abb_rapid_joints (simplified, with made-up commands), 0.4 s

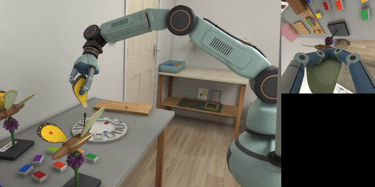R joints -15 45 56 41 81 141, 552 320 1060, -25 64 -73, -76 -60 -26, 0, tips 0 -7 146, 6 3 146, -9 6 146. Torso joints 274. Base. Camera -30 902 1299, 48 -83 -29, -86 -51 4
MoveAbsJ [-14.5,45.0,55.5,41.4,81.1,140.6], v10, fine, tool0;
g_MoveTo 0.2;
Set_thumb [0.0,-6.5,145.9];
Set_index [6.0,3.2,146.2];
Set_middle [-9.4,5.6,146.0];
Set_torso [274.0];
Set_base [0.0,0.0,0.0];

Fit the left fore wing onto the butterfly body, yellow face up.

MoveAbsJ [-23.1,51.5,46.2,46.3,87.1,141.9], v300, fine, tool0;
g_MoveTo 0.0;
Set_thumb [0.0,2.4,141.3];
Set_index [-6.9,-4.2,138.0];
Set_middle [2.4,-2.1,138.7];
